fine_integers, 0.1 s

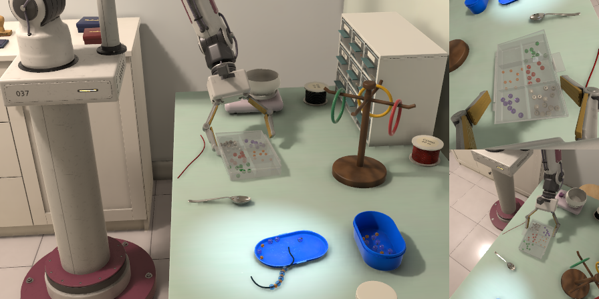R 364 527 27, 67 20 -72, 18 -98 -10, 135. Camera 1561 403 680, -87 5 -49, 7 100 -2
36373,52656,2672,-27637,-1906,-10942,13492

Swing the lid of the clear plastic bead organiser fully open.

37180,52733,2672,-27475,-1338,-10826,13491
